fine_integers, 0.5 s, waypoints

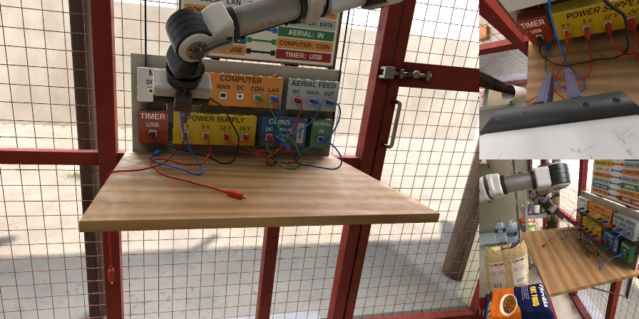R 830 -47 137, 63 -35 -69, -49 -87 -1, 22. Base. Camera 254 361 231, 65 -71 -26, -72 -69 7
82995,-4652,13666,26359,-7035,11237,2183,0,0,0

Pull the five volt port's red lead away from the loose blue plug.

88427,-652,6388,26871,-6363,11134,2183,5,-6,-1
